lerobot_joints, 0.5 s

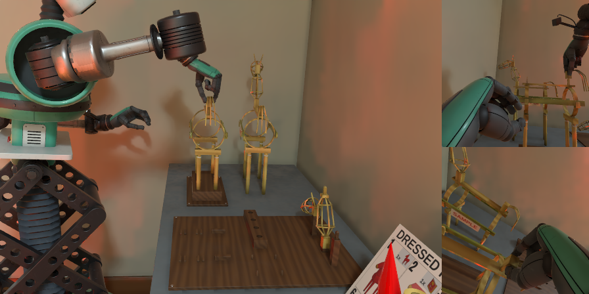R joints 112 27 -94 110 63 -93 104, 501 -19 349, 10 6 -99, 93 -36 7, 5, tips 15 31 124, 16 58 126, 7 44 64, -9 41 57, -20 39 54. L joints -45 15 24 128 144 -40 -78, 337 238 221, 60 -73 -33, -65 -20 -74, 13, tips 15 -33 124, 21 -61 125, 4 -61 125, -12 -62 122, -28 -63 109. Torso joints 254. Base. Camera 42 -1172 524, 39 88 -26, 92 -39 4
{"right_j1.pos": 112.2, "right_j2.pos": 27.3, "right_j3.pos": -94.0, "right_j4.pos": 110.3, "right_j5.pos": 63.0, "right_j6.pos": -93.1, "right_j7.pos": 104.4, "right_grip.pos": 5, "right_thumb_x.pos": 15.1, "right_thumb_y.pos": 30.9, "right_thumb_z.pos": 124.4, "right_index_x.pos": 15.7, "right_index_y.pos": 58.3, "right_index_z.pos": 126.1, "right_middle_x.pos": 6.6, "right_middle_y.pos": 43.9, "right_middle_z.pos": 63.6, "right_ring_x.pos": -9.3, "right_ring_y.pos": 40.7, "right_ring_z.pos": 57.4, "right_little_x.pos": -20.3, "right_little_y.pos": 38.6, "right_little_z.pos": 53.5, "left_j1.pos": -44.6, "left_j2.pos": 15.1, "left_j3.pos": 23.7, "left_j4.pos": 128.4, "left_j5.pos": 143.8, "left_j6.pos": -40.2, "left_j7.pos": -78.4, "left_grip.pos": 14, "left_thumb_x.pos": 15.3, "left_thumb_y.pos": -32.8, "left_thumb_z.pos": 124.2, "left_index_x.pos": 20.9, "left_index_y.pos": -61.0, "left_index_z.pos": 125.4, "left_middle_x.pos": 4.1, "left_middle_y.pos": -61.1, "left_middle_z.pos": 125.1, "left_ring_x.pos": -12.5, "left_ring_y.pos": -61.6, "left_ring_z.pos": 121.8, "left_little_x.pos": -27.7, "left_little_y.pos": -63.4, "left_little_z.pos": 109.3, "t1.pos": 253.9, "forward.pos": 0.0, "left.pos": 0.0, "turn_left.pos": 0.0}

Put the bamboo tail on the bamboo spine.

{"right_j1.pos": 111.6, "right_j2.pos": 27.6, "right_j3.pos": -96.7, "right_j4.pos": 111.5, "right_j5.pos": 61.3, "right_j6.pos": -91.1, "right_j7.pos": 106.7, "right_grip.pos": 0, "right_thumb_x.pos": 16.3, "right_thumb_y.pos": 46.1, "right_thumb_z.pos": 120.2, "right_index_x.pos": 18.7, "right_index_y.pos": 42.0, "right_index_z.pos": 120.3, "right_middle_x.pos": 6.5, "right_middle_y.pos": 43.8, "right_middle_z.pos": 63.4, "right_ring_x.pos": -9.5, "right_ring_y.pos": 40.9, "right_ring_z.pos": 57.0, "right_little_x.pos": -19.7, "right_little_y.pos": 38.5, "right_little_z.pos": 53.8, "left_j1.pos": -44.9, "left_j2.pos": 15.3, "left_j3.pos": 24.0, "left_j4.pos": 129.1, "left_j5.pos": 143.9, "left_j6.pos": -39.9, "left_j7.pos": -78.0, "left_grip.pos": 14, "left_thumb_x.pos": 15.4, "left_thumb_y.pos": -32.5, "left_thumb_z.pos": 124.3, "left_index_x.pos": 20.9, "left_index_y.pos": -61.0, "left_index_z.pos": 125.4, "left_middle_x.pos": 4.1, "left_middle_y.pos": -60.9, "left_middle_z.pos": 124.4, "left_ring_x.pos": -12.5, "left_ring_y.pos": -60.9, "left_ring_z.pos": 121.8, "left_little_x.pos": -27.7, "left_little_y.pos": -63.4, "left_little_z.pos": 109.3, "t1.pos": 250.3, "forward.pos": 0.0, "left.pos": 0.0, "turn_left.pos": 0.0}
